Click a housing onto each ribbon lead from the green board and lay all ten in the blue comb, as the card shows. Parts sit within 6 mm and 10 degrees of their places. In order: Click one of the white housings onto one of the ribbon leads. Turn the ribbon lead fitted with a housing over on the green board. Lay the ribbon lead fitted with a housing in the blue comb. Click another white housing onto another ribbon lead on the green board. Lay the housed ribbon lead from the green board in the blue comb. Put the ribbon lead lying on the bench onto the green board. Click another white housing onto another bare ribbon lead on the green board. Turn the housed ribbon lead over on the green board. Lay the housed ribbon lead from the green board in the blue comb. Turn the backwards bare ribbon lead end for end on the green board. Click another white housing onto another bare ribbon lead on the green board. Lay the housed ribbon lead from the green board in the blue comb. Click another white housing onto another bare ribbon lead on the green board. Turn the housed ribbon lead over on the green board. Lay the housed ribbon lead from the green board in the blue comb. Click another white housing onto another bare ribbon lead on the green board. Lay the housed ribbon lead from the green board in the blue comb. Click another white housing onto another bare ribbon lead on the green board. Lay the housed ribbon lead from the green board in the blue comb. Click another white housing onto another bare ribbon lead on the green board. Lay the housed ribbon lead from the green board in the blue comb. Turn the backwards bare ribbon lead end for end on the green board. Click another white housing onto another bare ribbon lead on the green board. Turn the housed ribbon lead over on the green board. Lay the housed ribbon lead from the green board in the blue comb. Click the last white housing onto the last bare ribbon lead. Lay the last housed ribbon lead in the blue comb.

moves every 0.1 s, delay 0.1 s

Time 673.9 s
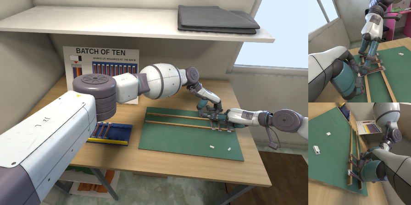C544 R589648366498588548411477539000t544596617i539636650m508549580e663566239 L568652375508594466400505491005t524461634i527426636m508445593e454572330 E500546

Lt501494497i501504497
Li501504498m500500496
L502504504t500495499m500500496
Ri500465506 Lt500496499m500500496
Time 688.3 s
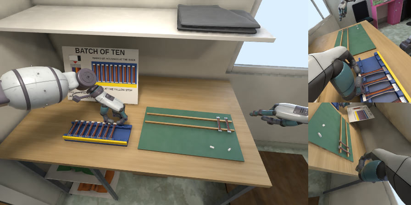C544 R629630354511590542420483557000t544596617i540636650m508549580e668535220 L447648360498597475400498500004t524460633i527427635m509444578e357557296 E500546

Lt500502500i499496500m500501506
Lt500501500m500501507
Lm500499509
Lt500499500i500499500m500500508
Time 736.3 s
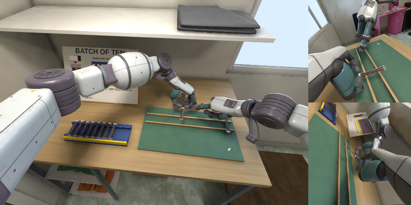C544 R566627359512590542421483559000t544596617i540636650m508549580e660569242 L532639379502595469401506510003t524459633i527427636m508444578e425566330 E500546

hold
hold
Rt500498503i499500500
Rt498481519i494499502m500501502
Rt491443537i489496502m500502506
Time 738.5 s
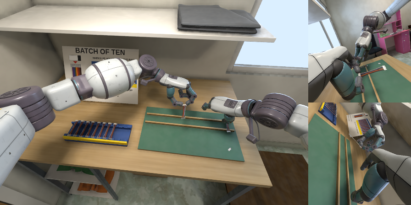C544 R566626359512590542421483559047t522513653i521606655m509555593e660569242 L531621366545583467413549504003t524459633i527427636m508444578e398583316 E500546

R496493496500498505500t500509500i500490500 L493479475497497472500t502494497e480548463
R491486491501495509500t500508500i501490500 L495484480497497478500e489542468
R486479487501492513500t500498500i500497500 L496489486498498485500e497534476
R483475484502491517500t500509498i501488498m500500498 L499494493498499491500
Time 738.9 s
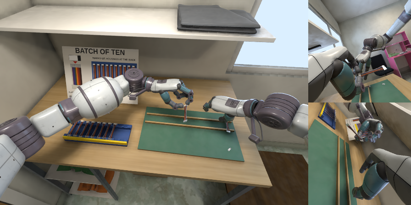C544 R563622357502590543420475555030t522524653i522594655m509555593e662564239 L529612358571563468433575499003t525459633i527427636m508444578e392599303 E500546

R482475484502490518500t499500500i500498500m500499500 L500499497499500496500
R483478486501491517500t500503500i500496500m500500501
R486481489501493514500t500503500i500497500m500500501
R486485490501494512500t501517497i502483497m500500497
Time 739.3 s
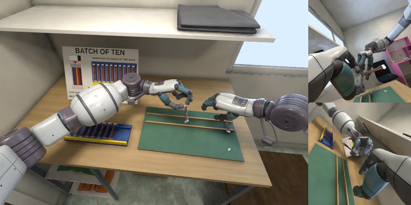C544 R555612351476586544422456544025t521526653i522589654m509554593e665556235 L529611356574559468437578498003t525459633i527427636m508444578e392602302 E500546

R486486491501494512500t500501500i500500501m500500501e500506494
R486487491501493512500i499505501m500500501e498516493
R485488491501493511500e496525492
R484487491501493511500
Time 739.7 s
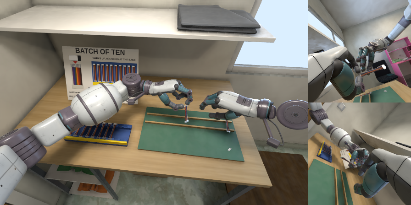C544 R549606347459581543426443536020t521529653i522586655m509554593e664561232 L529611356574559468437578498003t525459633i527427636m508444578e392602302 E500546

R479487489501493514500
R476489489501492516500
R478495491501493514500
R485501496501495509500
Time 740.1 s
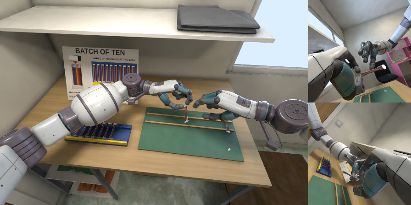C544 R539601343441570539435429528023t521528653i522588655m509554593e659579229 L529612357574559468437578498003t525459633i527427636m508444578e392602302 E500546

R492504499501497505500
hold
hold
L500500500
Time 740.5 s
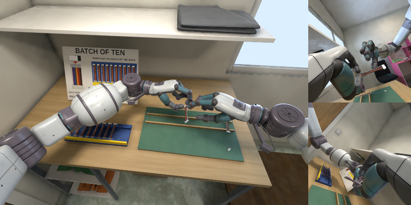C544 R536602342435566537439425525023t521528653i522588655m509554593e656585228 L529611356574559468437578498003t525459633i527427636m508444578e392602302 E500546

hold
hold
R491504506496503498500t500503500i500497500
R483509510494506496500t500505500i500495500
R482510511496506497500e501490523
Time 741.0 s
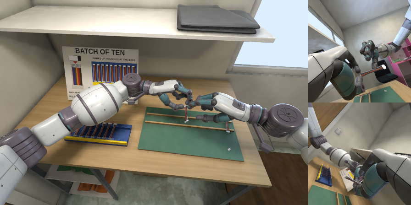C544 R534603344437568537438427529021t521529653i522587655m509554593e657582234 L529612357574559468437578498003t525459633i527427636m508444578e392602302 E500546

R487511508t500504500i501495500e496505513
R491510505t500503500i501495500e494510508
R496505504t500503500i501495500e496505505
R498503501t500503500i500495500e498503502
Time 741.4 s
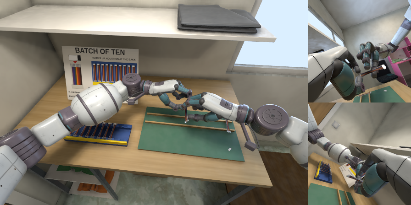C544 R529607346439570538438429533013t521534653i523580655m509554593e656584237 L529611356574559468437578498003t525459633i527427636m508444578e392602302 E500546

Rt500503500i500495500e499501501
R499500500t500504500i500495500
Rt500504500i501495500
Rt500504500i501495500
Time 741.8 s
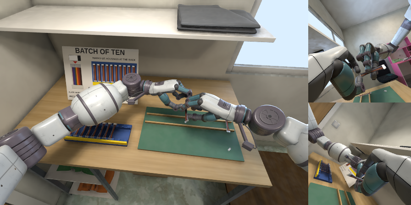C544 R529608347440570538438429533006t522538653i524574655m509554593e656584238 L529611356574559468437578498003t525459633i527427636m508444578e392602302 E500546

Rt500504500i501495500
Rt500504500i501495500
Rt500504500i501495500
Rt500504500i500496500
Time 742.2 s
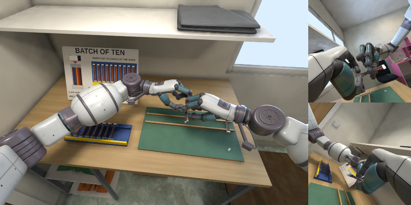C544 R529608347440570538438429533000t522543653i525568655m509554593e656584238 L529611356574559468437578498003t525459633i527427636m508444578e392602302 E500546

Rt500504500i500497500
Rt500504500
Rt500504500
Rt500502499i501495499
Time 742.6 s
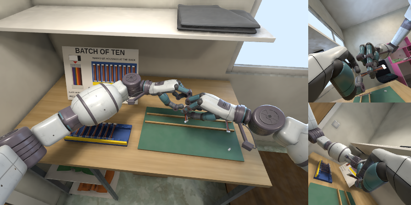C544 R529608347440570538438429533000t522546653i525566655m509554593e656584238 L529611356574559468437578498003t525459633i527427636m508444578e392602302 E500546

Rt500507498i501490497m500500497
Rt501512496i502485495m500499496
Rt501513496i502486495 Lt500497499i500503499
Rt502515495i503485494m500500496 Lt499500500i500501500
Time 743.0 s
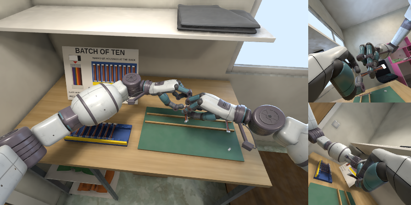C544 R529608347440570538438429533000t521547653i525563655m509554590e656584238 L529611356574559468437578498003t525459633i527427636m508444578e392602302 E500546

Rm500500496 Lt500501500i500499500
Rm500500496
Rm500500496 Lt500502500i500498500
Lt500504500i499494500m500501506
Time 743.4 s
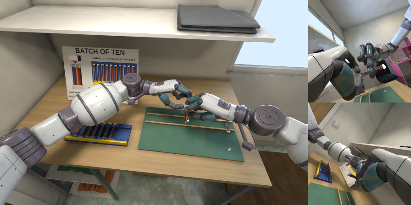C544 R529608347440570538438429533000t522548653i527563655m509554585e656584238 L529611356574559468437578498004t525460633i527426636m508444578e392602302 E500546

Rm500500496 Lm500502509
Lm500502509
Ri501486495m500501497 Li500499499m500500507
Lm500500505
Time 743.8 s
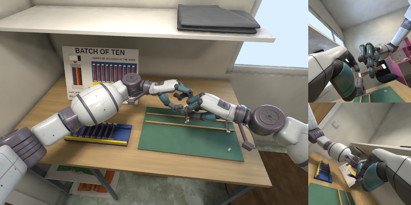C544 R529608347440570538438429533000t522548653i527563655m509554581e656584238 L529611356574559468437578498009t525463633i526420636m508446588e392602302 E500546

Lm500500504
hold
L496498502
L490495505e500506496
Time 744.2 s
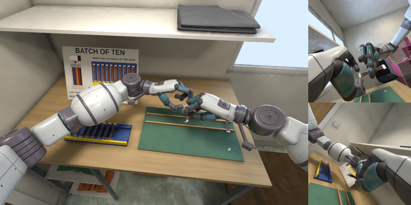C544 R529608347440570538438429533000t521548653i525563655m509555579e656584238 L529611356574559468437578498010t525463633i526421635m508446592e392602302 E500546

L477496511500500501500e495505494
L463501516501500502500e488497495
L455505520504500507500
L457510520506499514500
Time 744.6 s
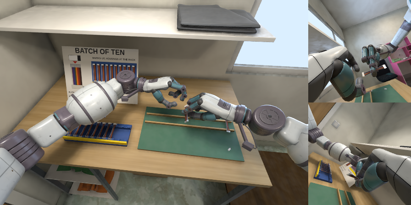C544 R529608347440570538438429533000t521548653i525563655m509555579e655584238 L518611361573561468436577499010t525463633i526420635m508446592e387600300 E500546

R500502501499500497500 L461514518508499519500
R500504504499499493500 L463516517509499521500e477463508
R500505507499499490500e506473521 L468515515508499520500
R500507508498499487500e503476523 L475513512506499516500
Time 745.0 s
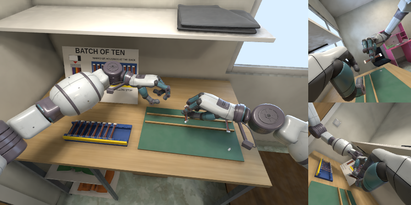C544 R528609348444574537434433533000t521548653i525563655m509555579e657577243 L501618369555580477418558505010t525463633i526420635m508446592e378587302 E500546

R500507508498499485500e501482522 L481512509505499512500
R500506508498499485500e498487522 L483510508505499511500
R499509510497499482500 L479513509506499513500
R498514514497498475500 L473518513508499517500
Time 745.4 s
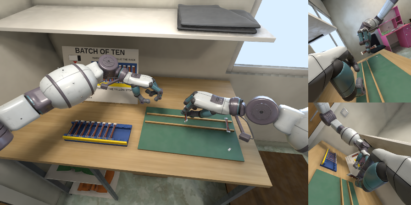C544 R529612351459585534421448534000t521548653i525563655m509555579e656572252 L492623373540590484410542508010t525463633i526420635m508446592e375581303 E500546

R497517518496498469500 L469523515509499519500
R496520520496498467500 L469524516509499520500e493478504
R496520520496498467500 L474521513507499517500e495481504
R496520518496498467500 L482514509505499512500
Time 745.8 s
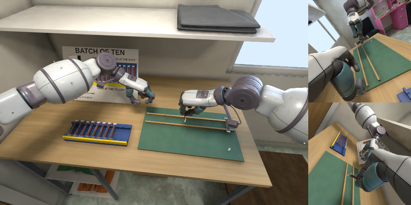C544 R529620358496596528407486533000t521548653i525563655m509555579e646576272 L479632379516599495402516510010t525463633i526420635m508446592e373573305 E500546

R497521516496498467500t503515495m500501499 L490508504503499507500
R496523515496498467500
R495525515496498468500e453500552 L499500500501500501500
R495527514496498470500 L500500500
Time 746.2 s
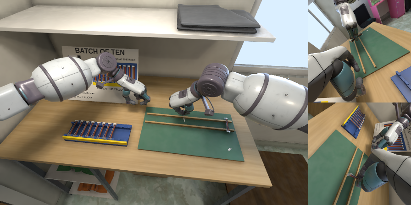C544 R530629365538590523410530531000t522548653i525563655m509556579e628577294 L474635381507600499401507510010t525463633i526420635m508446592e372572305 E500546

R497526511497498477500
R498525506
R500518503
R501509500
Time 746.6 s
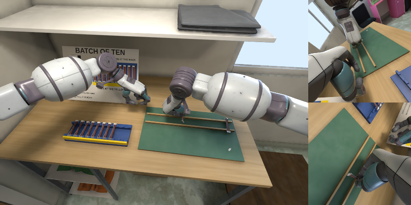C544 R530639369559578520420553528000t522548653i525563655m509556578e619579301 L474636381507600499401507510010t525463633i526420635m508446592e373572305 E500546

R500503500500500500500
hold
hold
hold
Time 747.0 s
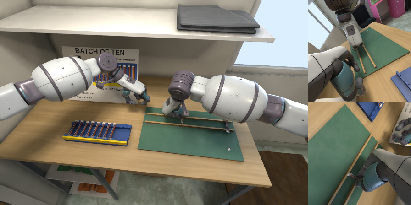C544 R530640369559578520420553528000t522548653i525563655m509556578e618580302 L474636381507600499401507510010t525463633i526420635m508446592e372572305 E500546

R500501499
R500503498
R500506498
R500508499
